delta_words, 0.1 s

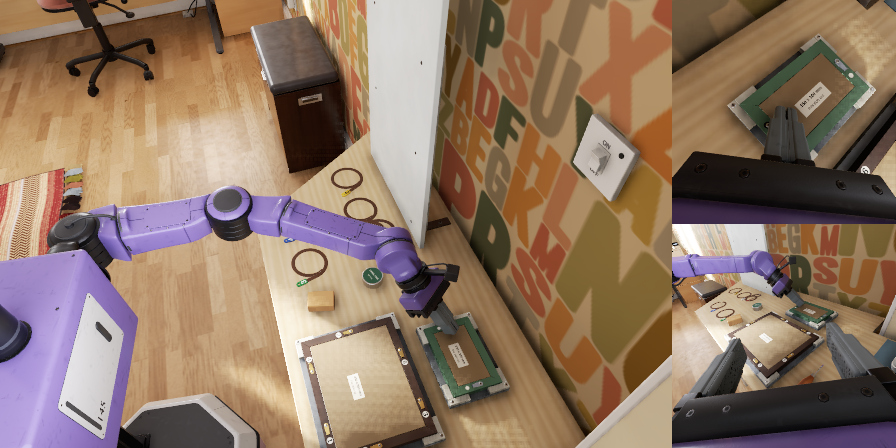R -56 731 120, 40 20 90, 92 -6 -39, 94. L 165 887 475, 52 76 -39, -59 -1 -81, 1. Camera 931, -6 75 65, 100 8 0

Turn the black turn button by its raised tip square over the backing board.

R right 0 L right 4 up 1 near 1 ccw 12 close 1
